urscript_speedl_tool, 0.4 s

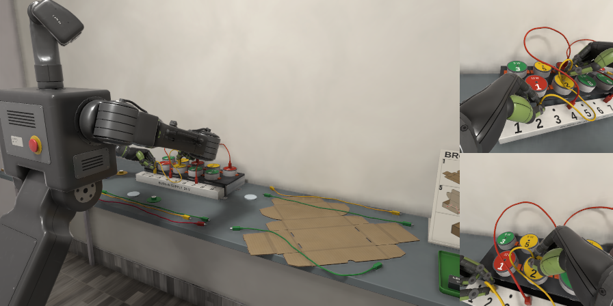R -228 422 1493, -56 72 42, 55 -6 84, 0, tips 17 38 125, 16 53 126, 6 44 72, -10 40 64, -21 39 58. L -352 466 1490, 68 68 -29, -44 6 -89, 0, tips 18 -39 124, 17 -56 125, 6 -43 71, -10 -40 63, -21 -39 57. Base. Camera 1339, 0 26 97, 100 0 0

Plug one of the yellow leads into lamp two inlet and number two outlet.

speedl(in_tool([-0.011, 0.002, 0.007, 0.00, 0.01, -0.10]), a=5) # right
rq_move(255) # right
set_thumb([0.000, 0.004, -0.002]) # right
set_index([0.001, -0.003, -0.002]) # right
set_middle([0.000, 0.000, -0.011]) # right
set_ring([0.000, 0.000, -0.010]) # right
set_little([0.001, 0.001, -0.009]) # right
speedl(in_tool([-0.012, 0.001, 0.011, 0.00, 0.00, 0.10]), a=5) # left
rq_move(254) # left
set_thumb([-0.001, 0.009, 0.005]) # left
set_index([-0.001, -0.007, 0.004]) # left
set_middle([-0.001, 0.000, -0.010]) # left
set_ring([0.000, 0.000, -0.006]) # left
set_little([-0.001, -0.002, -0.006]) # left
set_base([0.000, 0.000, 0.000])
